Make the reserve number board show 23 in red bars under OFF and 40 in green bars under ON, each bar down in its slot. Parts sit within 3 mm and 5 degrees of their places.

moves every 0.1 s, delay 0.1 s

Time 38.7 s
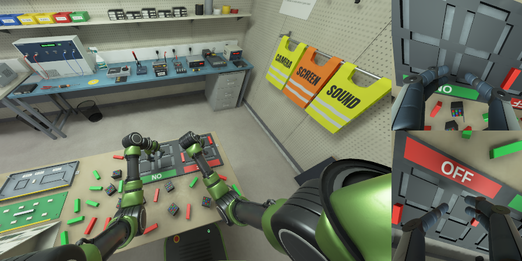C549 R500693361499600500432499427030t500476645i512523647m488523646e536658282 L433693357500600500591500542030t500524645i512477646m488477646e437656268

R458500432499477500500 L435499484500492501500
R458500432499477500500 L434499485500492501500
R458500432499476500500 L434499485500493501500
R458500432500476501500 L434500485500493500500
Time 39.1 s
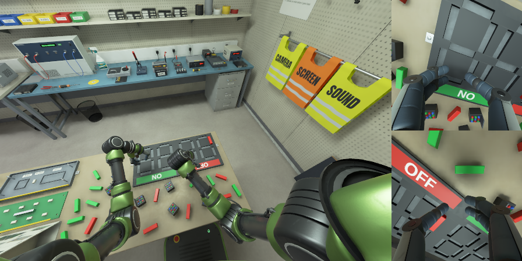C549 R485693338499600500455500411030t500476645i512523647m488523646e540661269 L410693352500600500586500550030t500524645i512477646m488477646e431656266

R459500431500476501500 L435499484500493500500
R459500431499476501500 L435499484500492500500
R458500431499476500500 L435499484500492501500
R458500432499476500500 L434499485499493501500
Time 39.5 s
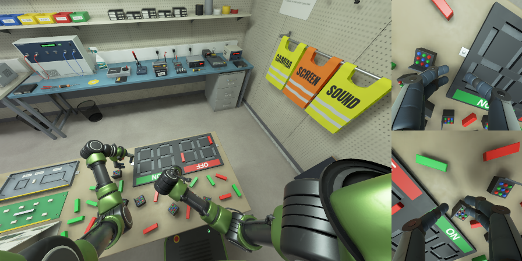C549 R472693315499600500482500402030t500476645i512523647m488523646e544662263 L388693346501600500582499558030t500524645i512477646m488477646e423655267

R458500432499477500500 L434499485499493501500
R458500432499477500500 L434498485500493501500
R458500432499477500500 L435499484500492501500
R460501435500476501500 L437500485500492501500
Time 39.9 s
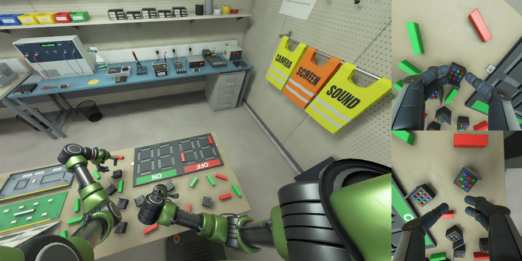C549 R458693292500600500509500400030t500476645i512523647m488523646e542662260 L365693341500600500576500564030t500524645i512477646m488477646e413651269

R464503440499476501500 L440501485500492501500
R470506450499478501500 L448504487500493501500
R476508460499481500500 L458507489500494501500
R484509473499487501500 L472509493500496501500
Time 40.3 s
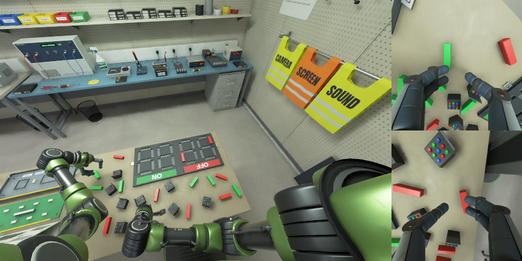C549 R447694274500600500533500406030t500476645i512523647m488523646e536661258 L347694337500600500571500570030t500524645i512477646m488477646e402645271

R491509484 L484508495
R497507493 L494505498
R499503497500499500500 L499502499500499500500
hold
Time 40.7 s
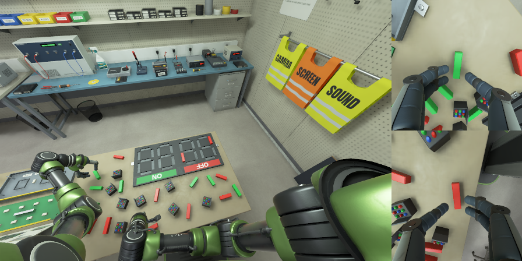C549 R443697267500600499544500410030t500476645i512523647m488523646e535661257 L339697335500600499568500573030t500524645i512477646m488477646e397641271

hold
hold
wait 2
R502500500 L502498499
R503500500 L503498500
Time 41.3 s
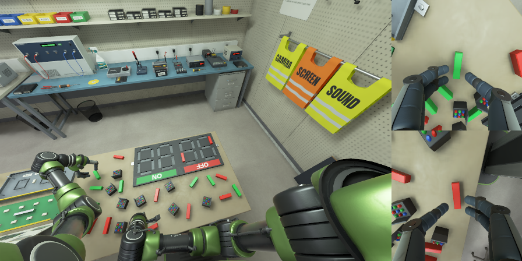C549 R442697267500600500544499410030t500476645i512523647m488523646e534660257 L339697335500600499568500573030t500524645i512477646m488477646e397641271

hold
hold
hold
L501499499
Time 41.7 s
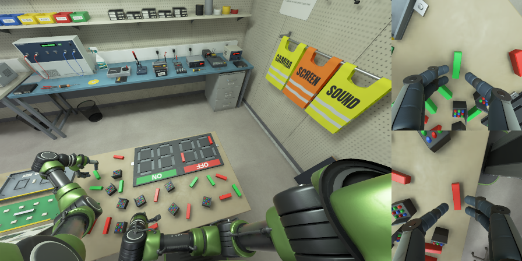C549 R443697267500600499544499410030t500476645i512523647m488523646e535661257 L339697335500600499568500573030t500524645i512477646m488477646e397642271

hold
R501502499 L501501499
R501514499 L501513500
R501526498501501501500 L500525500501501501500
R501530498t500503499i500497499m500498499 L500529500t500496499i500502500m500502500
R501526499t500503500i500497500m500497500 L500524500t500497500i500503500m500503500
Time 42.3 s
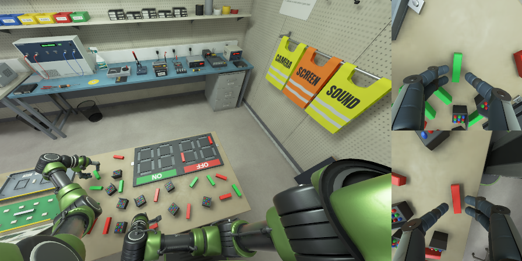C549 R443703267500600500544500410030t500476645i512523647m488523646e535661257 L339703335500600500568500573029t500524645i512477646m488477646e397641271

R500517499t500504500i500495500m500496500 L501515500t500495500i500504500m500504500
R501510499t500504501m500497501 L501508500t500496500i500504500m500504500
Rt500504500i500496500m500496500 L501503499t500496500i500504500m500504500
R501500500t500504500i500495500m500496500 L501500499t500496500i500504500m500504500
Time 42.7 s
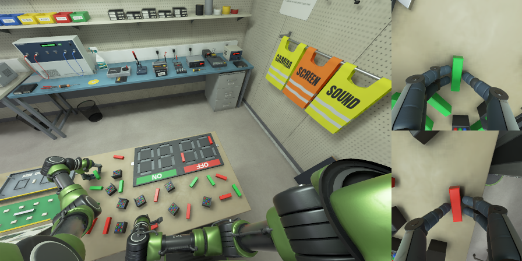C549 R443709266500600500543500410021t500481645i512518646m488519646e537661257 L339708336500600500568500573020t500519645i512482646m488481646e396641272

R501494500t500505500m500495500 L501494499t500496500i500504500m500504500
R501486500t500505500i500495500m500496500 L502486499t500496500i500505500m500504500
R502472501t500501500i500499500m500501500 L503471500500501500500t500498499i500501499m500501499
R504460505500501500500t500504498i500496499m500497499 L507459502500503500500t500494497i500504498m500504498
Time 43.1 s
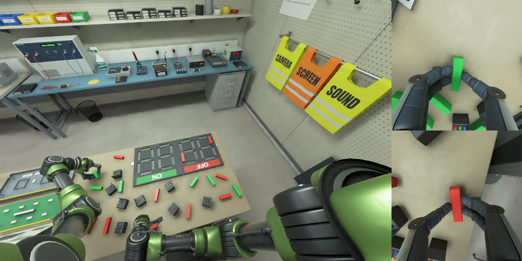C549 R443707267499600500543500410015t500483646i512516647m488516647e537661257 L339707335499600500569500573015t500516646i512484647m488484647e397641271

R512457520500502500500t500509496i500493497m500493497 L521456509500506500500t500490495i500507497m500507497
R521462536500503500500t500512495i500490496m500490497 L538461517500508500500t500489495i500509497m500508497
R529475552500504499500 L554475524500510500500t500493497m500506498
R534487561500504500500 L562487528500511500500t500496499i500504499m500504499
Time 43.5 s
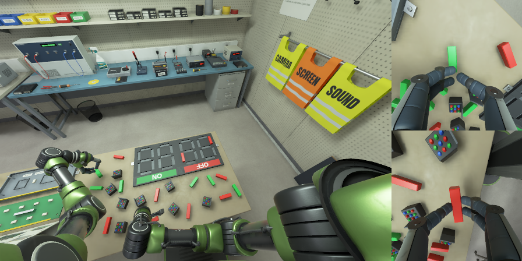C549 R447693275499600500541500409013t500485645i512515647m488516646e537661258 L347693340499600501573500568000t500507641i512491644m488490644e400643272

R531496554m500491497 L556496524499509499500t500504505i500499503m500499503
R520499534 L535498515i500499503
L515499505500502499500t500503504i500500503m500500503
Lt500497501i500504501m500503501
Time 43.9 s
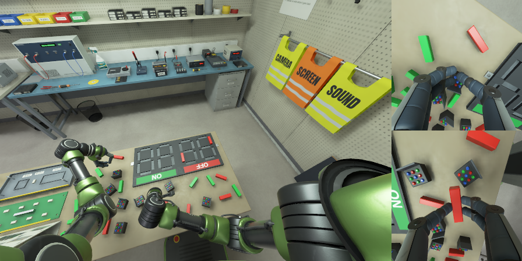C549 R455691291499600499538500408013t500485645i512515647m488515647e543662259 L362691347500600500579501561002t500509645i512491646m488490646e407646274

Li500505500m500505500
R501499499 L500498499500498500500t500507500i500494500m500495500
L498497499499492501500t500517500i500483500m500485500
L496496498498485501500t500524500i500475500m500477500
